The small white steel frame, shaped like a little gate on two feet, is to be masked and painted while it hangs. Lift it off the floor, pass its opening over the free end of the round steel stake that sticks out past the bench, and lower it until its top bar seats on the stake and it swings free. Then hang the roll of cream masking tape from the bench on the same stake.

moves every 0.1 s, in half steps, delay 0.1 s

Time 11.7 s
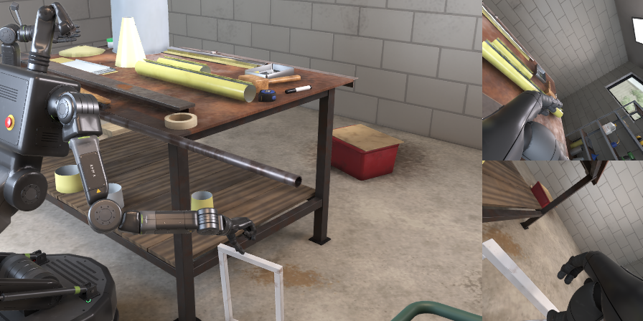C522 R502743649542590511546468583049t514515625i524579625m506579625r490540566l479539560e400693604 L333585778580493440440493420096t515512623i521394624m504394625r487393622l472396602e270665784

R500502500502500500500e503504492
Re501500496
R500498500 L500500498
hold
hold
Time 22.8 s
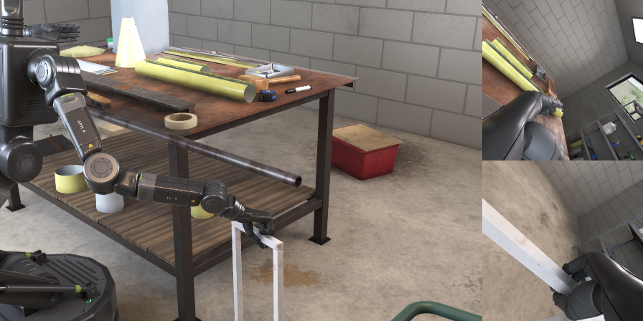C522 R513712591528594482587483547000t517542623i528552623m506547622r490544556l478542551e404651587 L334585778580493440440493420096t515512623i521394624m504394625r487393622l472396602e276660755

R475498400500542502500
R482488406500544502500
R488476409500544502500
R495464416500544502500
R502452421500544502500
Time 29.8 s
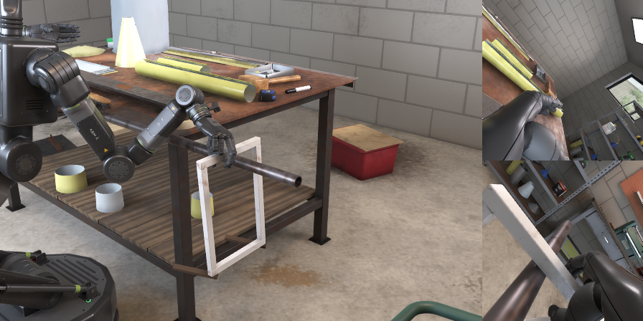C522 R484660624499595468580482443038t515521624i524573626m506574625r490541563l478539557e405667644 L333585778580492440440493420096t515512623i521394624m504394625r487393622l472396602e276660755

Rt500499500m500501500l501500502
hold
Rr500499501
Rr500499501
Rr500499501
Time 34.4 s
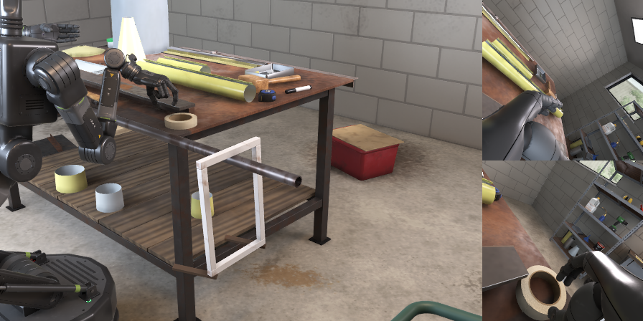C522 R434638708531595501594469485040t515519624i524574625m506575625r490540566l479539560e382666672 L333585778580492440440493420096t515512623i521394624m504394625r487393622l472396602e276660755

R487498510
R496498502
hold
R500498498
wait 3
R501500496
hold
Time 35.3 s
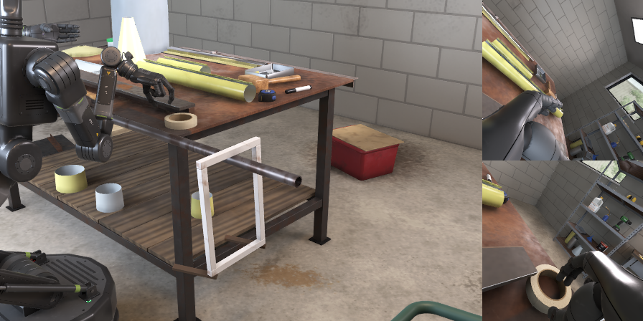C522 R431637710530595502594470486040t515519624i524574625m506575625r490540566l479539560e378665674 L333585778580492440440493420096t515512623i521394624m504394625r487393622l472396602e276660755

hold
hold
R504506498t500502500i500499500m500498500
R508514497t500504500i500497500l500500499e508506485
R512528496t500501500i500499500e516512470
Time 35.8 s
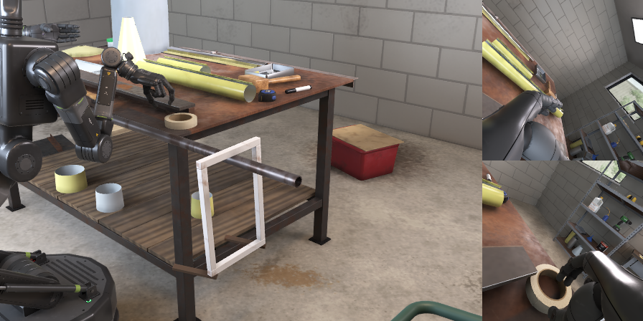C522 R432638710530595502594470486039t515520624i524574625m506574625r490540566l479539560e378665674 L333585778580492440440493420096t515512623i521394624m504394625r487393622l472396602e276660755

R514536496t500504500i500497500m500498500r500500499e521516461
R512544496t500510499i499495499m500495499r500500497l500500498e520518455
R510544497t500499500i500499500m501500500r500501500l500500501e520516455
R506538497t500506499i500496499m500496499r500501500l500500499e515514460
R502532498t500496501i500502501m500501501r500500502l500500501e510510468
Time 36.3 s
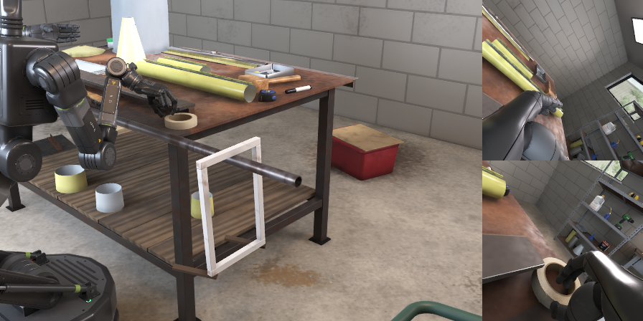C522 R434648710530595502594470486029t515526624i523569625m506571625r490540565l479539559e383669665 L333585778580492440440493420096t515512623i521394624m504394625r487393622l472396602e276660755

R500522498e509506477
R500512498e512502484
R500504498i500501500e509500493
hold
Rt499498500
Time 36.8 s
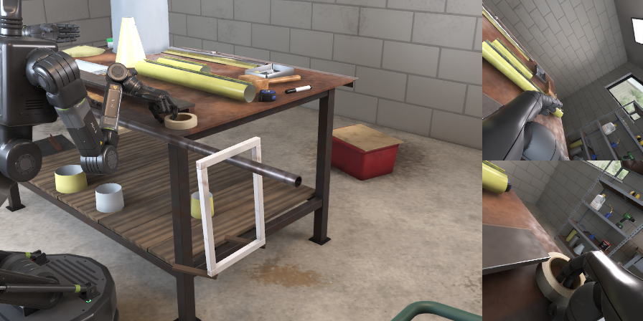C522 R434652710530595502594470486031t516525624i523571626m506571625r490540566l478539559e386670659 L333585778580492440440493420096t515512623i521394624m504394625r487393622l472396602e276660755

Rt499502500i500496500m500497500
Rt499504500i500494500m500495500
Ri500494500m500495500
R502500498t500504501i500494500m500494500
Rt500503501i500499500m500495500
Rt500504500m500494500
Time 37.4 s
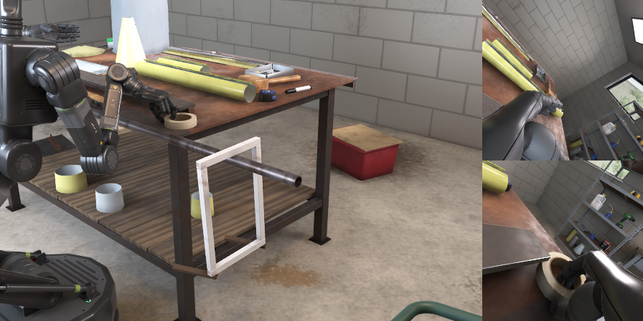C522 R434652710530595502594470486019t515530625i524564626m506563626r490540566l478539559e386670659 L333585778580492440440493420096t515512623i521394624m504394625r487393622l472396602e276660755

Rt500506500m500494500
Rt500506500m500499500
Rt500505498i500496499m500497498
Rt501512495i499492498m500493496r500500497l501500498
Rt502519492i499489496m499488494
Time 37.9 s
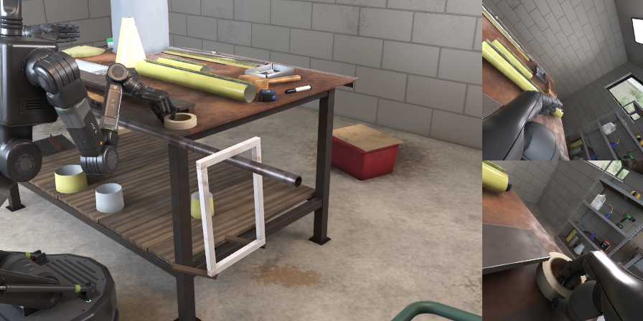C522 R434652710530595502594470486014t515533625i524564625m506561626r490540566l478539559e386670659 L333585778580492440440493420096t515512623i521394624m504394625r487393622l472396602e276660755

Rt502521492i499490497r500500497l501501497
Rt501514496i499494499m499492497r500500497
Rr500500497l501500498
Ri499494498r500500497l500500498
Rr500500497l500500498
hold
Rr500501497l500501498
R501498496
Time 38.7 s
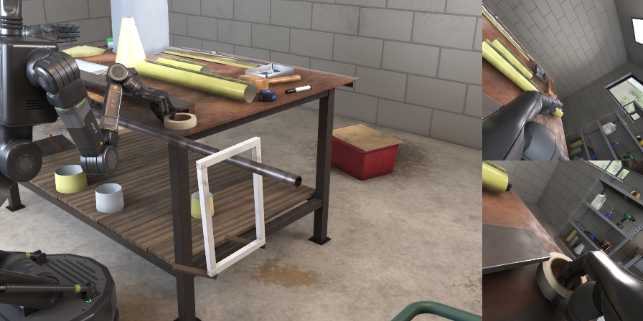C522 R434652710530595502594470486012t515534624i523562625m506560625r490540559l479540554e386670659 L333585778580492440440493420096t515512623i521394624m504394625r487393622l472396602e276660755

R503496490
R505494479498498498500r499501499l500501499
R510490468496498497500
R517482460495498495500
R524472455495498495500r500501499l500500499
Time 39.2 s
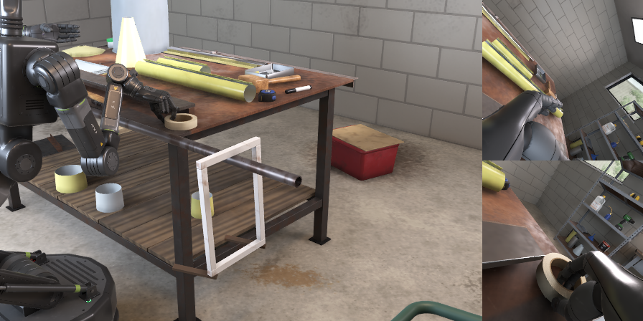C522 R436651705532595501594469488012t515534624i523562625m506560626r490542557l478542552e387671656 L333585778580492440440493420096t515512623i521394624m504394625r487393622l472396602e276660755

R536464451493496495500t501515495m500492496e527496489
R554460449491496493500t501517494i499493498m500491496r500502499e538492485
R572464445487494490500t501519493i499491497m500490495e549492472
R585474439482492486500t501520493m499489495e556492449
R590482432478488485500e549496429
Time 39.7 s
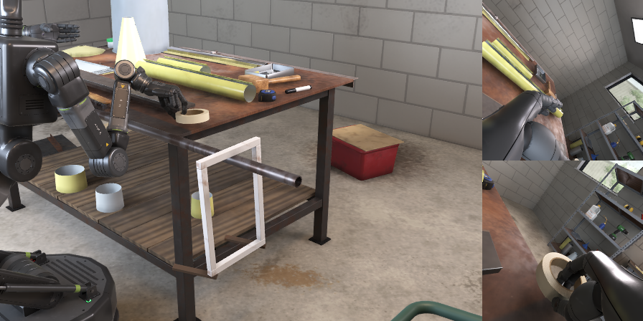C522 R448643694537593495593463494012t515534624i523562625m507560625r490543556l478542551e394670653 L333585778580492440440493420096t515512623i521394624m504394625r487393622l472396602e276660755

R590488428473486481500e525500426
R587488422471486479500e516502417
R582490417469486478500
R575488412467486478500
R569488407467486478500
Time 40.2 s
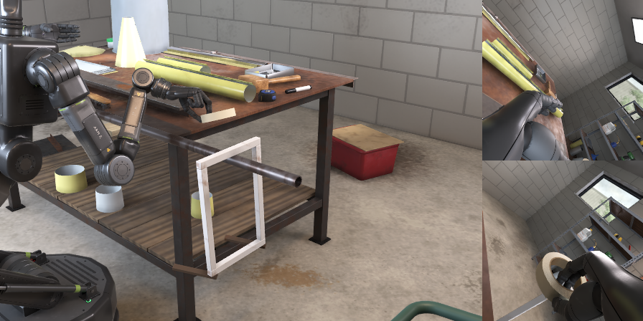C522 R470640676552583480585450514012t515534624i523562625m506560626r490543556l478542551e403669634 L333585778580492440440493420096t515512623i521394624m504394625r487393622l472396602e276660755

R562484401469486480500
R556480398471486481500
R553478394474488483500e490458374
R549476395476490485500
R547474395476490487500
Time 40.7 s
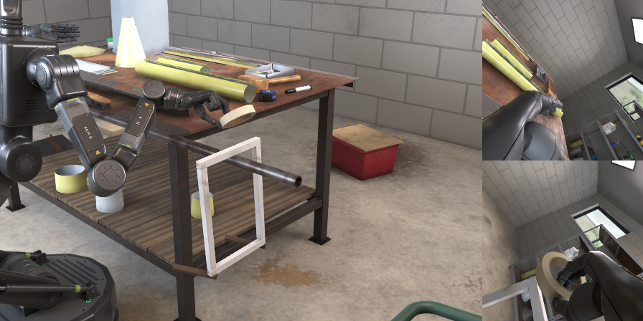C522 R486636651567567468574444536012t514534624i523562625m506560626r490543556l478542551e404662604 L333585778580492440440493420096t515512623i521394624m504394625r487393622l472396602e276660755

R547472395476490489500
R547472395478490489500
R551474395479490491500
R551476395479490491500
R553480396479490491500
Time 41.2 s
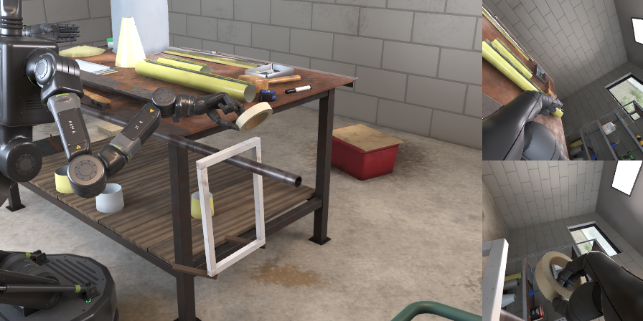C522 R499630626575555463566447553012t514534624i523561625m506560626r490543556l478542551e398651582 L333585778580492440440493420096t515512623i521394624m504394625r487393622l472396602e276660755

R555484396479490491500t503520493m500488494
R558488398479488491500
R560492400477486491500
R564500399475486491500
R565510405473484491500
